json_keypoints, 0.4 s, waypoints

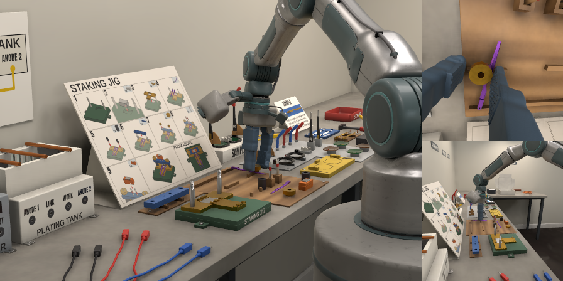R 683 -175 24, -3 14 -99, -21 97 14, 37. Base. Camera -689 866 454, 81 -55 -21, -56 -83 -1
{"arm": {"points": [686.9, -191.4, 143.0, 689.0, -201.9, 20.2, 676.9, -147.3, 28.3]}, "base": [0.0, 0.0, 0.000]}

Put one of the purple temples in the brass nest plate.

{"arm": {"points": [684.2, -171.3, 139.0, 690.2, -198.8, 18.9, 678.0, -143.6, 19.0]}, "base": [0.2, 0.0, 0.000]}
